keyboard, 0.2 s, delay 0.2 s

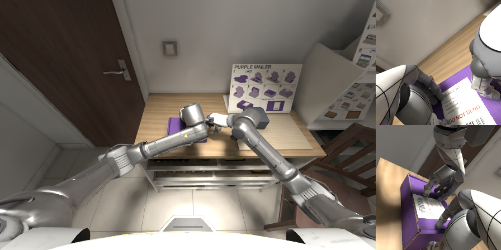R 109 579 447, -22 96 15, -79 -26 55, 15, tips 15 29 134, 16 73 135, 7 47 80, -11 43 71. L -5 570 478, -11 99 3, 16 5 -99, 36, tips 14 -25 134, 25 -77 135, 6 -77 135, -11 -77 131. Base. Head 0 50. Camera 1471, 0 77 64, 100 0 0

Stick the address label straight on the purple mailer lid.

R> a1 f2 x1 index 0 0 1 L> d10 r1 s7 q1
